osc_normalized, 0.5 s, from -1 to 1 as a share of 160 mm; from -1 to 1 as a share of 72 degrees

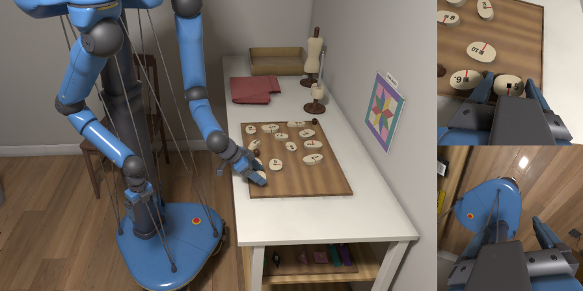R 92 -216 692, 0 0 -100, -27 -96 0, 94. L 477 31 840, 61 36 -71, 52 -86 0, 70. Base. Camera 835 -899 1683, -40 71 -58, 88 48 -3

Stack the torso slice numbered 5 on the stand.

[0.000, 0.000, 0.000, 0.000, 0.000, 0.000, -1.00, 0.025, 0.531, 0.432, 0.000, 0.000, 0.006, -0.43, 0.000, 0.000, 0.000]
